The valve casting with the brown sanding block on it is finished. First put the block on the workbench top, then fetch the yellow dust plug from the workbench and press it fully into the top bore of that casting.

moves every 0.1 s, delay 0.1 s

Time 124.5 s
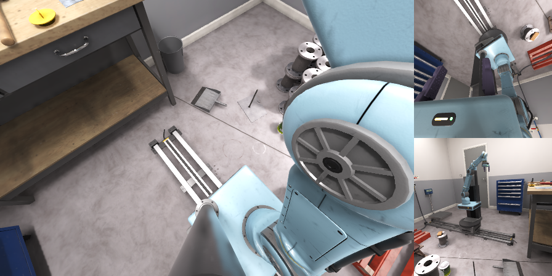C568 R497528322501600501596499528072e531522262

hold
R506506503
R514515509501501500500
R519521513
R525528516502502501500
R532534519502502501500
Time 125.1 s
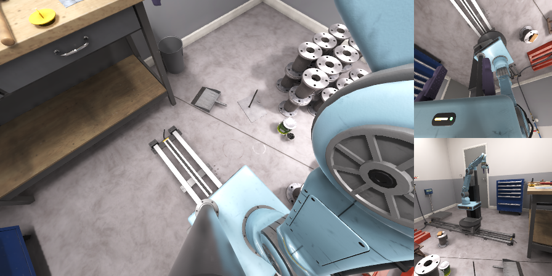C568 R505537327500600503597499526072e537519258

R537537519502502500500
R537538518502502500500
R538537516503502501500
R538537516503503501500
R538537514503502500500
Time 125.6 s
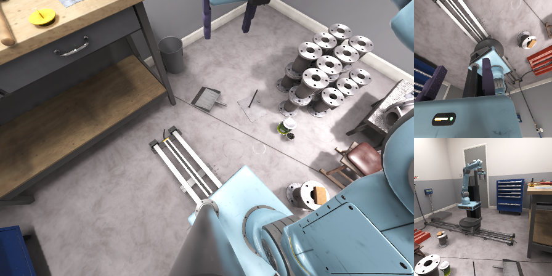C568 R525558337499600507598499521072e545516254

R539537513502502500500
R540536511502502501500
R540537510503502501500
R540536507503502500500
R541537506502502500500
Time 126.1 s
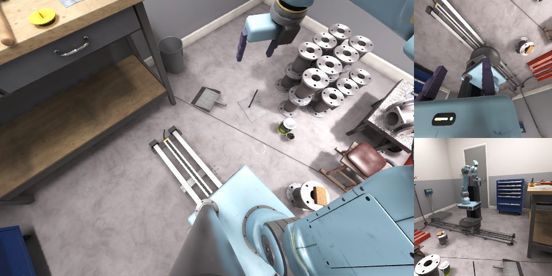C568 R547578343499599512599499517072e551516255

R541537505502502501500
R541537503502502501500
R542536501502503500500
R541536500503502500500
R541536499503502500500
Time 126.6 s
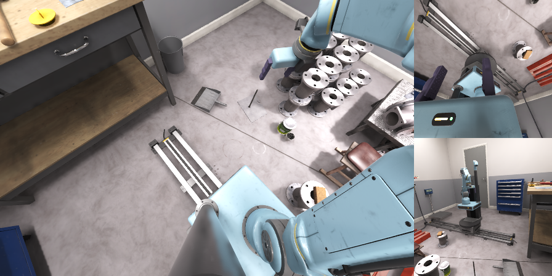C568 R570599344499599516599499513072e557518261

R542537497502502501500
R541536495502502501500
R541536494503503500500
R540536492503503500500
R541536491502502500500
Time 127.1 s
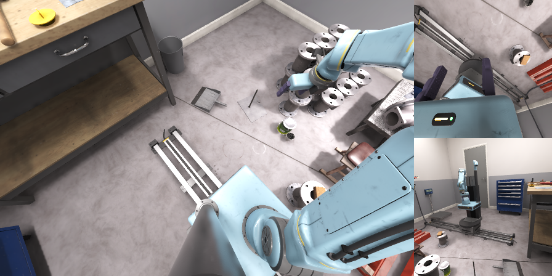C568 R593619341499598520600499508072e566523268

R541536489502502501500
R539536488502502501500
R539536486502502500500
R539535485503502500500
R539536483503502500500
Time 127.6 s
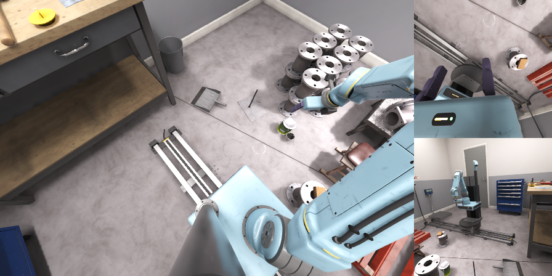C568 R615639333499597524600500504072e583530274

R538536482503503500500
R536535481e545519495
R537535478502502500500e548521491
R537535477503503500500
R534535477503503500500
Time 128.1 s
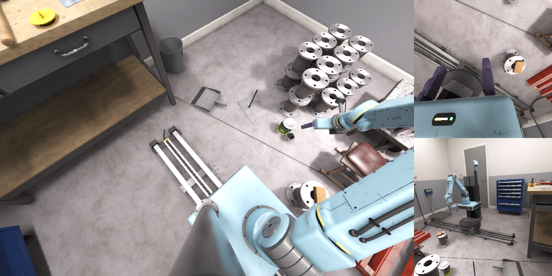C568 R635659322501596528600499499072e608541271

R534535475502502500500
R534535474502502500500
R533534473503502500500
R531535472503502500500
R530535470503502500500
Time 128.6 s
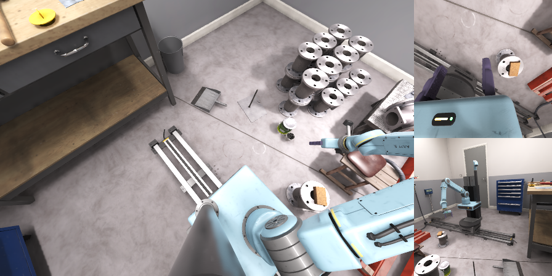C568 R653678307502595532600500495072e631557259

R530535469502503500500
R528534468502503500500
R527535467502502500500
R526535466503502500500
R525535465503502499500
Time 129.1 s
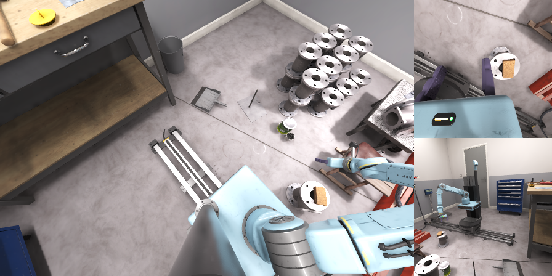C568 R668698289503593535600500491072e648576240

R524534464502502499500
R522534463502503500500
R521535462502503500500
R520534461502502499500
R518535460502502499500
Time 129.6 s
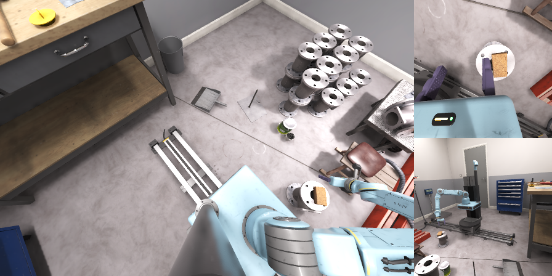C568 R680717268505592539599500487072e655596220

R516534460502502500500
R515534460502503500500
R513531462502503499500
R510527467502502499500
R508522474e494526476
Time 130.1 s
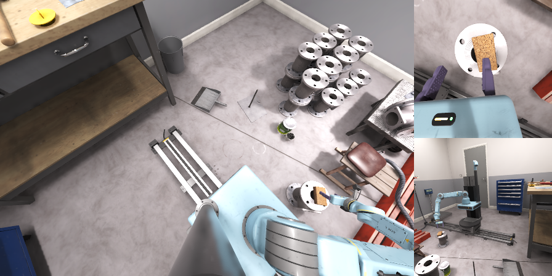C568 R687734248507590542598500483072e654616201

R504513485
R501504494500501500500
hold
hold
R505514501
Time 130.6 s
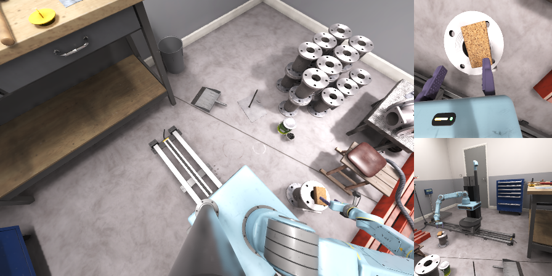C568 R688737244508590542598500482072e653619197

R510529501
R511535502
R510532504
R506529507
R503526510500501500500
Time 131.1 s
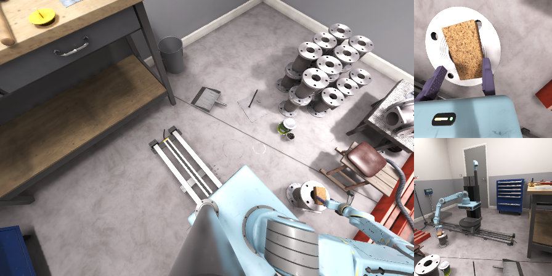C568 R693754246508590542598500482072e651637204

R500521510
R498517508
R499509505
hold
hold
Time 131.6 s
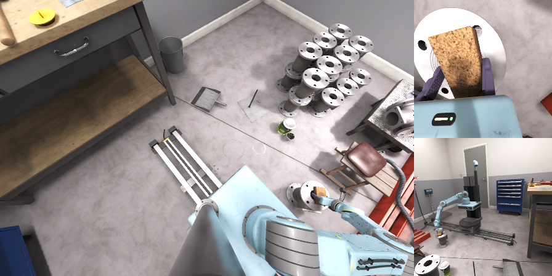C568 R692761249508590542598500482072e650645208

R500500500500500500460
R500500500500500500460
R499500500500500500460
R500500500500500500460
R500500500500500500490
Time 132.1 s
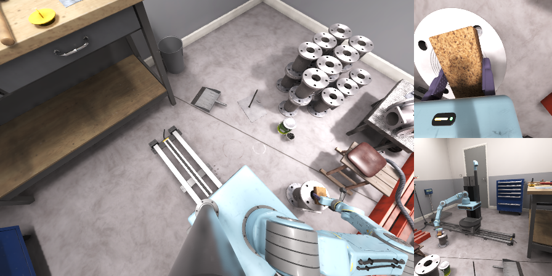C568 R692761249508590542598500481061e650645208

R500500500500500500490
R500500499500500500490
hold
R500500500
hold
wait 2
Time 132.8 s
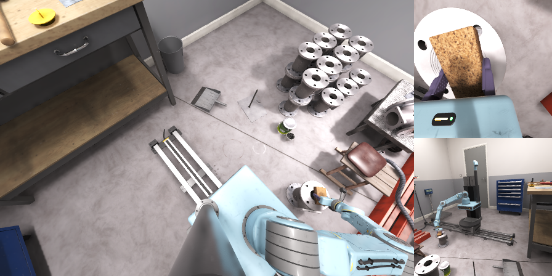C568 R692761249508590542598500482060e650645208

hold
R499481500
R498462501
R496452511500499500500
R492454524500498501500
R491457534500498500500
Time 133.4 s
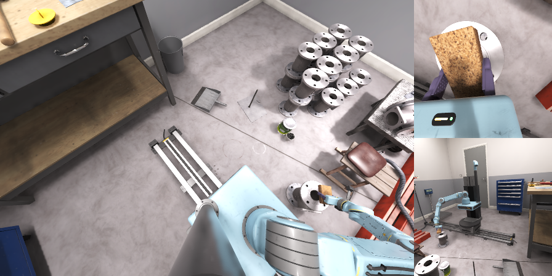C568 R691743254508590542598500482060e654626208

R490460538500498500500
R487463540
R486462540500498500500
R485463539500498500500
R484463538500498501500
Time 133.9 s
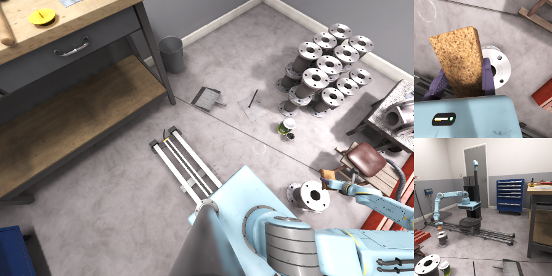C568 R684722275507590542599499485060e656604222

R483463538500498501500
R482463537500498500500
R480463537500498500500
R479463536500498500500
R478463535500498500500
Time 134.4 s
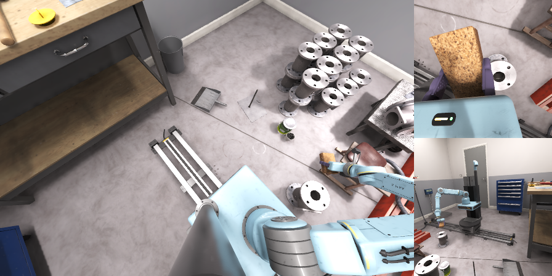C568 R674701295505590543599500489060e651584238

R477463534500498500500
R476464533500498501500
R475463533500498501500
R474463532500498500500
R472463531500498500500
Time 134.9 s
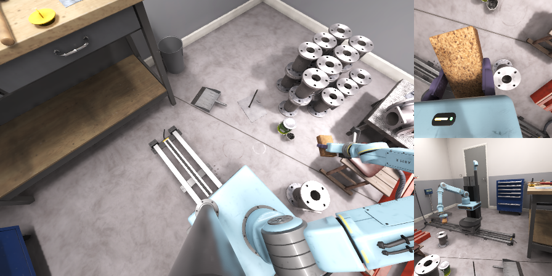C568 R661681314503590543600500492060e639565254

R471463529500498500500e472469521
R471463529500498500500e470470520
R470463528e466470520
R469464527500498500500e464471519
R468463526e462472517
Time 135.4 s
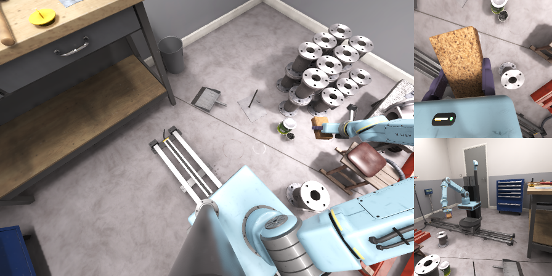C568 R645661330502590543600500495060e621549265

R467463525499498500500e460474515
R467463524e459476513
R466463523500498500500e459477511
R465464522500498500500e460478508
R465464521
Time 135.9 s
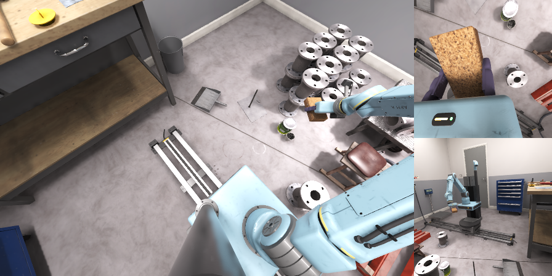C568 R627640343501590543600500499060e599535271

R464463519500498500500
R464463518
R463463517499498500500
R462463517
R462463515500499500500
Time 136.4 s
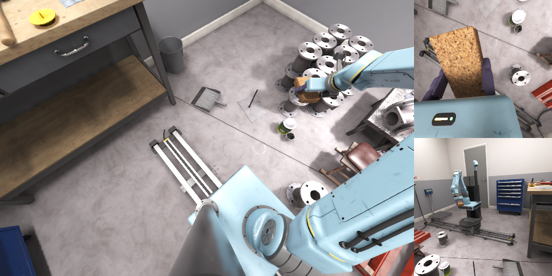C568 R606620353499590543600500502060e578526271

R462463514500498500500
R461463512
R461463511500498500500
R460463509
R460463508500498500500
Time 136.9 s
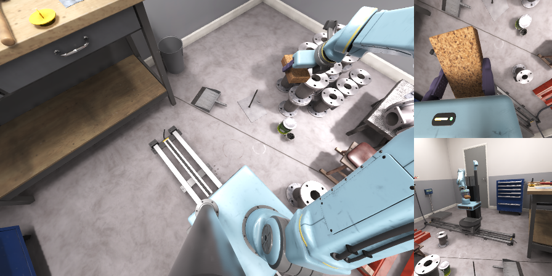C568 R585599360498590543600500505060e564521266

R460463507
R460463507500499500500
R459463505500498500500
R459463504
R459463501500498500500
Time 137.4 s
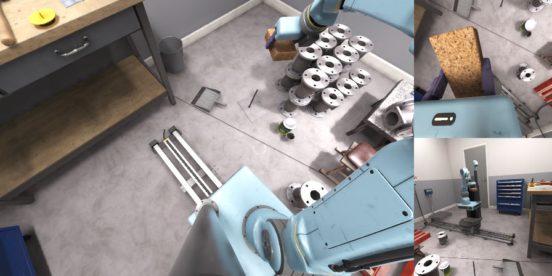C568 R562579363496590543600500508060e555518261

R459463501
R460464500500499500500
R462466498500498500500
R468471497
R476478498
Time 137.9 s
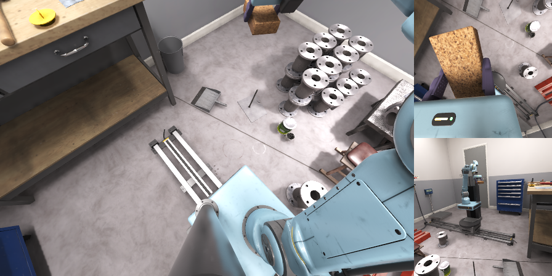C568 R541560363495590543599500511060e549518259

R487489500
R496497500
hold
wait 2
B500504504
B500510512
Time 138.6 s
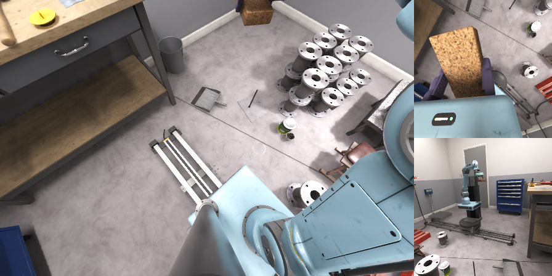C568 R538557363495590543599500511060e548518260

B500517522
B500524530
B501531538
B503538545
B504545553
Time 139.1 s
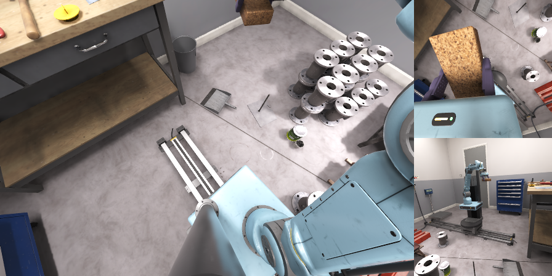C568 R538557363495590543599500511060e546518262

B506551559
B510556565
B513559568
R500499500 B517563572
B521565576
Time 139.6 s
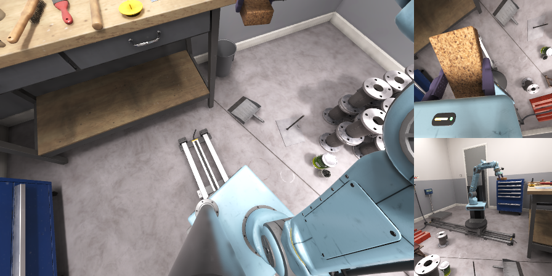C568 R538557363495590543599500511060e546518263

B525566578
B530564578
B534562578
B536558576
B538555574
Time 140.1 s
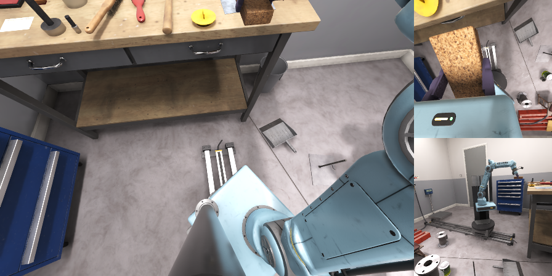C568 R538557363495590543599500511060e547518264

B539550571
B538543567
B536537561
B534531555
B531526549
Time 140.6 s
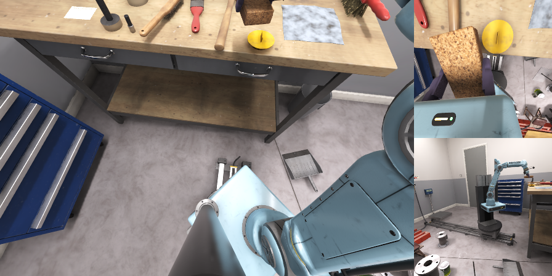C568 R538557363495590543599500511060e548518262

B527520541
B522515533
B516512525
B511507517
B506503508
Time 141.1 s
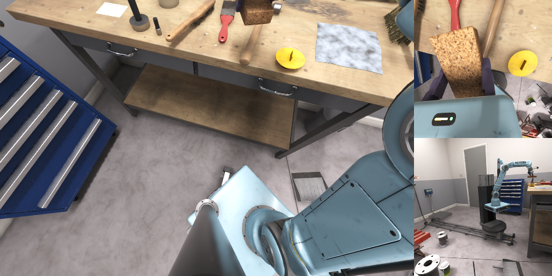C568 R538557363495590543599500511060e548518260

hold
hold
hold
hold
R514505508500502500500
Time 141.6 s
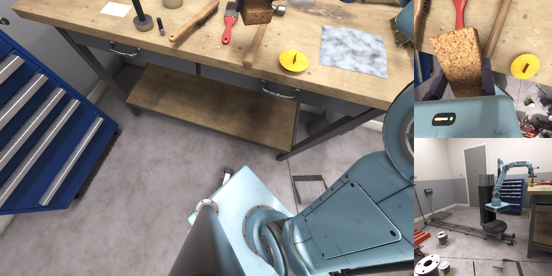C568 R538557363495590543599500511060e548518260

R529509516500505500500
R539513520500507500500
R542513519500507500500
R545513519500507500500
R546513517501507500500
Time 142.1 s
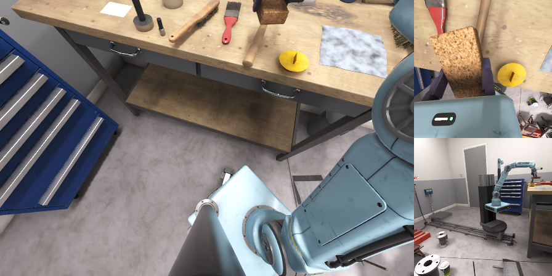C568 R556563371500590543600500501060e553522269

R546514515501507500500
R544515514500506500500
R538520512500505500500
R529525509500504500500
R515529507
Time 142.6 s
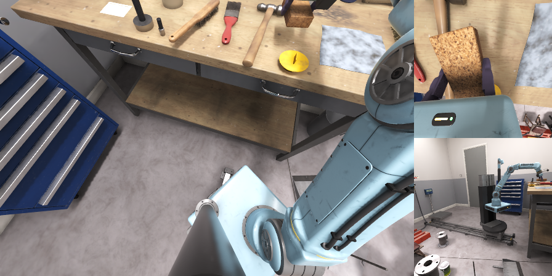C568 R579572379504590543599500489060e559527277

R505530506
R501526503
R500519501
R499512500
R499508500500500500511
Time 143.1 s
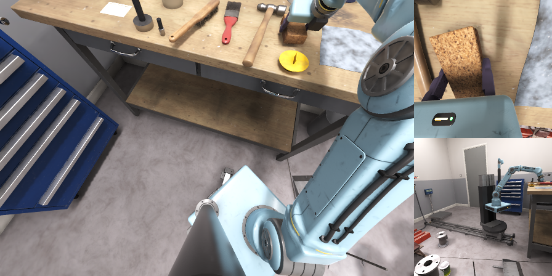C568 R582586381505590543599500488060e560529280

hold
hold
hold
hold
hold
R502486498
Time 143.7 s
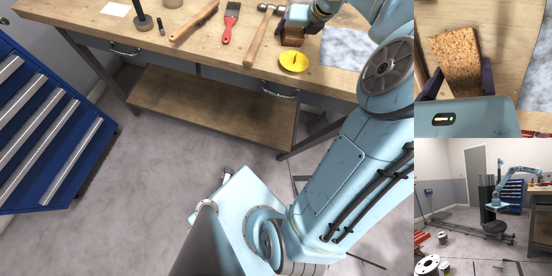C568 R582587381505590543599500488071e560529280

R503470495500501500495
R499460486500502500500
R491462476500503500484
R485475462499506500500
R481490452498508500479
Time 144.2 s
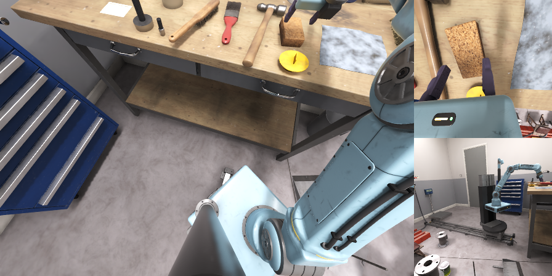C568 R580571373507590543599500485054e557522269

R479498447498509500500
R481499449498509500486
R487499463499506500500
R493500479499504500500e491495481
R496501487499503500500e487498490
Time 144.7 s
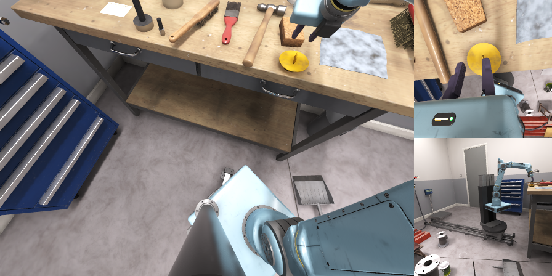C568 R571569349512591539596500471032e552514248

R494501487499502500500e488498491
R498499490e493498493
R500500497499501501500
hold
R500500500500500500500
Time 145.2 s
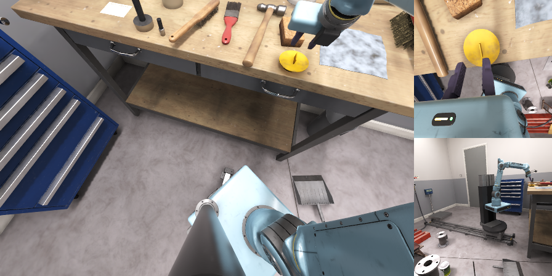C568 R569569344512592538595500468032e549514245

hold
R500500501500500500496
R501509505
R501519509500500499495
R501523510
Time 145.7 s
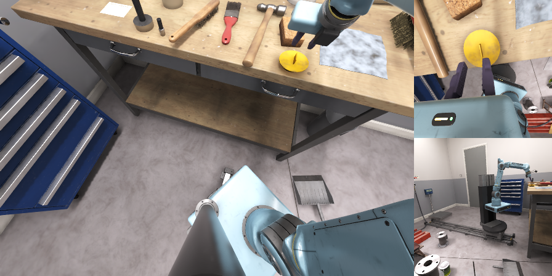C568 R570572346513592538595500468027e548514248

R501521507
R501518504
R499515503500499500494
R498510502
R498504501
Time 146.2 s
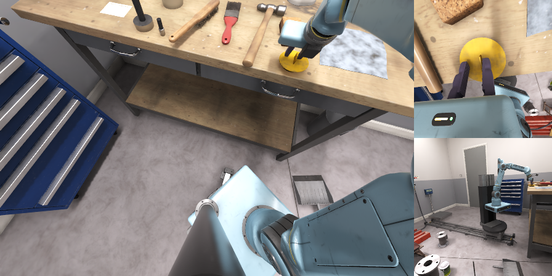C568 R570582349513592538595499469021e546516252

hold
R499501500
R500501500500500500478
R500500500
hold
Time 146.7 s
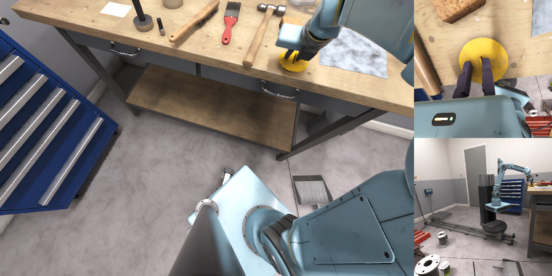C568 R569583349513592538595499469009e546516252

hold
hold
hold
hold
hold
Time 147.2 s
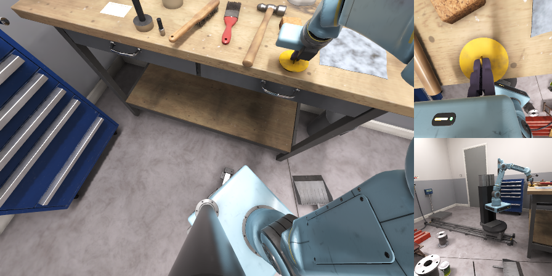C568 R569583349513592538595499469001e546516252

R500481498500499500500
R499462495500497500500
R497452487500492500500
R496453482500488500500
R496459481500487500500
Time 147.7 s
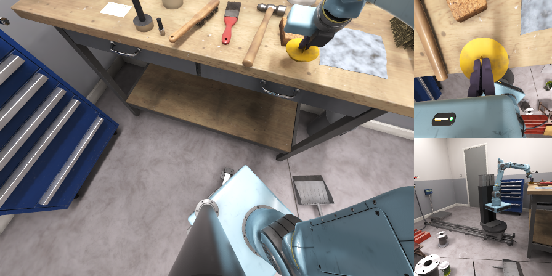C568 R568567345510592539597499477001e550513243

R497471485500490500500
R498486493500494500500
R500495498
hold
hold
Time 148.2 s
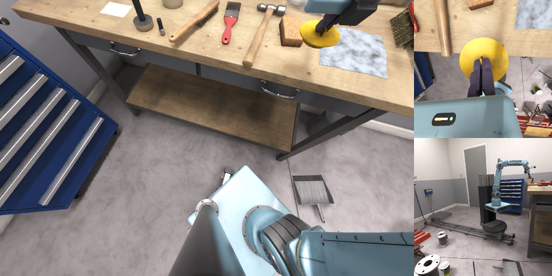C568 R567556340505591540599499490001e552512239

R500501500
B497498496
B492495489
R500499499 B486492481
B481488474
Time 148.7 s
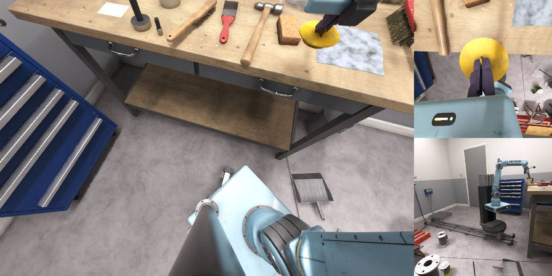C568 R567556340505592540599499490001e552512239

B476484466
B471481459
B466477453
B462472448
B459466442
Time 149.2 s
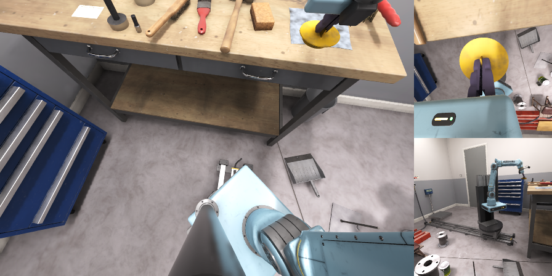C568 R567556340505592540599499490001e552512239

B457461437
B455457433
B455452430
B456447428
B458444426
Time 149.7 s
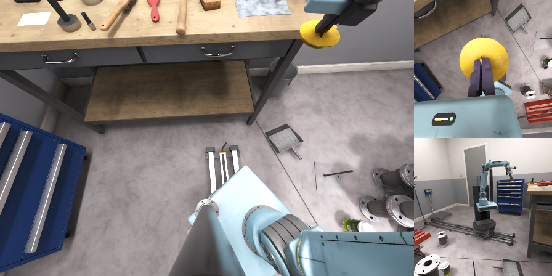C568 R567556340505591540599500489001e552512239

B460440425
B463438425
B468438427
B473438429
B477439431
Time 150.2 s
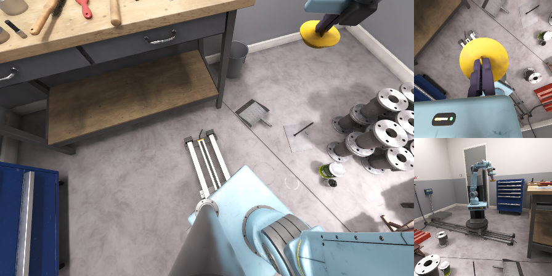C568 R567556340505592540599500490001e552512239

B481441434
B486445438
B490450444
B492455448
B495461455
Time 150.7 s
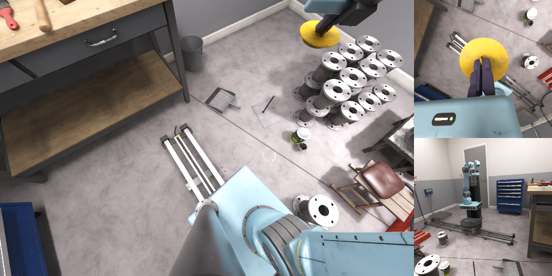C568 R567556340505591540599500490001e552512239

B498466461
B499472468
B499479475
B500486483
B501493491
